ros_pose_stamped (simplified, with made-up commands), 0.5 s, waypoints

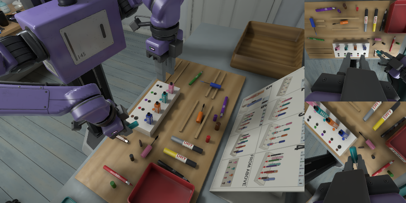R 459 -147 113, 1 36 -93, 90 -41 -15, 17. L 493 16 253, 0 0 -100, 0 -100 0, 30. Base. Camera 773 -312 610, -49 46 -74, 74 67 -7
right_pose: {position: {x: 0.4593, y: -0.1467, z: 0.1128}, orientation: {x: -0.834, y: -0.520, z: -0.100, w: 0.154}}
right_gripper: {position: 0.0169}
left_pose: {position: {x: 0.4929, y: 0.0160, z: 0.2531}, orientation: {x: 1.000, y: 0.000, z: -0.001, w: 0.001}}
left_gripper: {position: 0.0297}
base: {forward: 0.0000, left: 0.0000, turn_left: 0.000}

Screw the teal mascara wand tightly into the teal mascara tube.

right_pose: {position: {x: 0.4856, y: -0.0278, z: 0.1717}, orientation: {x: -0.606, y: -0.537, z: -0.394, w: 0.435}}
right_gripper: {position: 0.0000}
left_pose: {position: {x: 0.4932, y: 0.0161, z: 0.2530}, orientation: {x: 1.000, y: 0.000, z: -0.002, w: 0.001}}
base: {forward: 0.0001, left: 0.0000, turn_left: 0.000}
